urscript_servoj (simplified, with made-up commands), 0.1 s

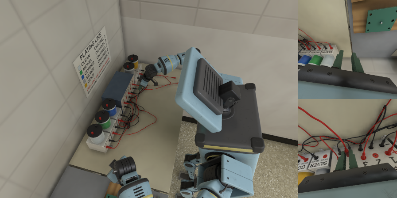R joints 111 60 -103 97 74 -60 41, 579 -363 113, 41 2 -91, -4 100 0, 10. L joints 129 67 -105 118 86 -68 33, 496 302 221, 40 -14 -91, 34 94 0, 26. Torso joints 469. Base. Camera 265 535 1109, 17 -62 -77, -96 -27 1
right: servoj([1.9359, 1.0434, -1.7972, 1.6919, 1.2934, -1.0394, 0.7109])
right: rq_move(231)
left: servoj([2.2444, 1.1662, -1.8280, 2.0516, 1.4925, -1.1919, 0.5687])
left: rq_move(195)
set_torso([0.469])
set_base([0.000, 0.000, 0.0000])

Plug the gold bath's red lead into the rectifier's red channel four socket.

right: servoj([1.8998, 0.9929, -1.8002, 1.6369, 1.2711, -1.0120, 0.7425])
right: rq_move(255)
left: servoj([2.2438, 1.1670, -1.8284, 2.0536, 1.4918, -1.1909, 0.5697])
set_base([0.000, 0.000, 0.0001])
